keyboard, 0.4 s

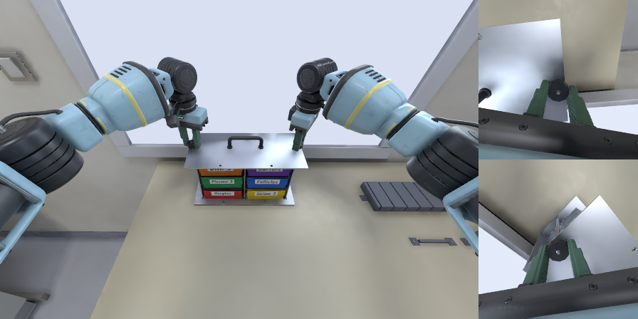R 187 382 468, 0 100 -1, -55 -1 -84, 30. L -149 381 470, 0 100 0, -95 0 32, 30. Base. Head 0 44. Camera 595, 0 70 72, 100 0 0

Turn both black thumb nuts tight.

R> a4 s1 e1 x30 L> a3 r1 w3 e1 x30
